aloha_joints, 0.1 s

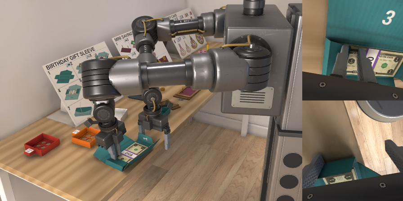R joints 88 -6 -116 103 -65 -6 134, 374 9 17, -3 -1 -100, -90 44 2, 110. L joints 91 19 -119 95 -53 4 -40, 500 121 23, -7 -16 -99, -43 -89 17, 17. Torso joints 693. Base. Camera 147 1102 736, 19 -88 -43, -98 -19 -4
[1.583, 0.323, -2.082, 1.652, -0.928, 0.078, -0.694, 0.15, 1.536, -0.112, -2.026, 1.802, -1.138, -0.100, 2.346, 1.00, 0.693, 0.000, 0.000, 0.000]

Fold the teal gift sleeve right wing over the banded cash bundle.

[1.565, 0.323, -2.091, 1.630, -0.917, 0.079, -0.714, 0.16, 1.546, -0.122, -2.014, 1.778, -1.140, -0.078, 2.331, 1.00, 0.692, 0.000, 0.000, 0.000]
